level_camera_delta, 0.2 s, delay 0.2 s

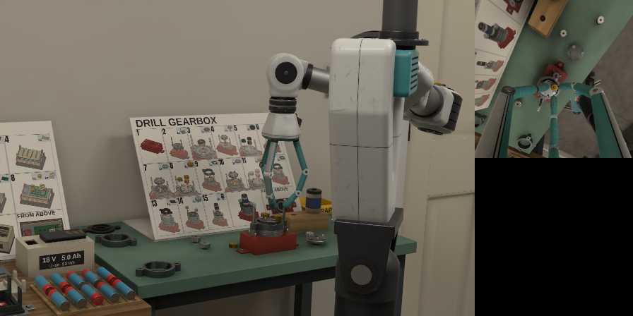R 104 394 1656, 0 100 0, 54 1 -84, 24, tips 0 -18 199, 16 9 199, -16 9 199. Base. Camera 500, 1 18 98, 100 -4 0

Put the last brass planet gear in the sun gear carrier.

R461466500496471498501t500500500i500500500m500500500 B500500500
